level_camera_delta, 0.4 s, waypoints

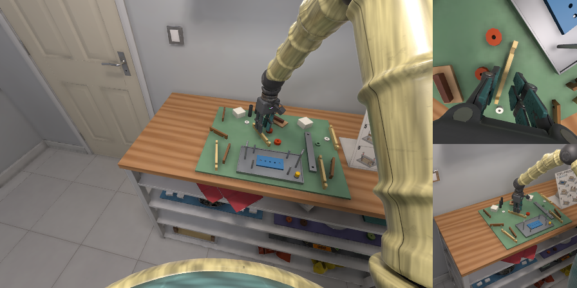R 213 568 699, 0 100 0, -94 0 -35, 29. Base. Camera 641, 0 70 72, 100 0 0

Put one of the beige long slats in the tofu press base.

R500533500 B500500500
